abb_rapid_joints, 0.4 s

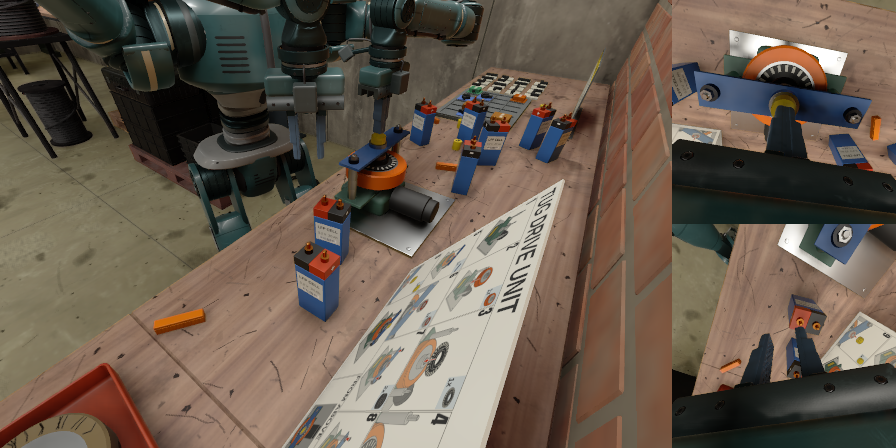R joints 121 24 -111 110 -65 75 110, 383 -57 1082, 0 0 -100, 54 84 0, 27. L joints 89 48 -79 130 -83 98 -84, 329 154 1055, 0 -1 -100, -24 97 -1, 0. Torso joints 440. Base. Camera 789 -303 1315, -62 46 -64, 59 80 1
T_ROB_R: MoveAbsJ [121.4,24.2,-110.7,110.2,-64.9,74.7,109.9], vmax, fine, tool0;
T_ROB_R: g_MoveTo 27.4;
T_ROB_L: MoveAbsJ [89.2,48.3,-78.6,130.4,-83.4,98.1,-83.5], vmax, fine, tool0;
T_ROB_L: g_MoveTo 0.0;
Set_torso [440.0];
Set_base [0.0,0.0,0.0];

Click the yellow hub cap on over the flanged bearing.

T_ROB_R: MoveAbsJ [121.2,24.1,-110.7,109.9,-64.9,74.7,109.7], vmax, fine, tool0;
T_ROB_L: MoveAbsJ [87.5,48.5,-79.7,130.5,-85.7,97.0,-84.0], vmax, fine, tool0;
T_ROB_L: g_MoveTo 0.5;
